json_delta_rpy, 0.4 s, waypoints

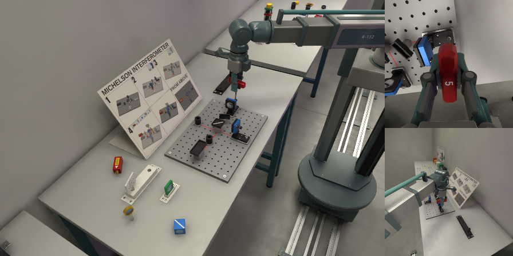R 433 -500 130, 0 -1 -100, -99 15 -1, 15. Base. Camera 1318 -129 800, -61 -41 -68, -51 86 -6

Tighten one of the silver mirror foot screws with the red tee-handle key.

{"arm": {"position": {"x": 0.1, "y": 1.0, "z": -4.2}, "rotation": {"roll": 0.8, "pitch": 0.3, "yaw": -28.6}, "grip": 0.00}, "base": {"forward": 0.1, "left": 0.0, "turn_left": 0.0}}
